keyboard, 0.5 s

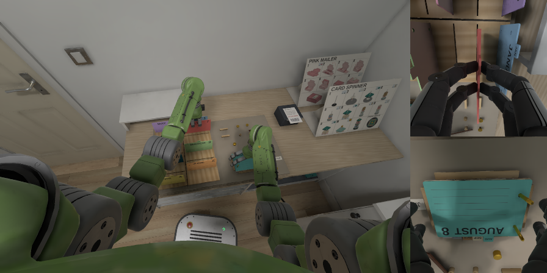R 228 813 341, 0 100 -1, -99 0 -16, 126, tips 18 -90 136, 18 90 136, -18 90 136, -18 -90 136. L -51 715 515, 0 100 0, -16 0 99, 0, tips 18 6 146, 18 -6 146, -18 -6 145, -18 6 145. Base. Camera 849, 0 86 51, 100 0 0

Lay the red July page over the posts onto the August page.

R> a10 r68 s8 i13 q1 middle 0 1 -1 ring 0 -1 -1 L> d73 r74 s4 k2 l1
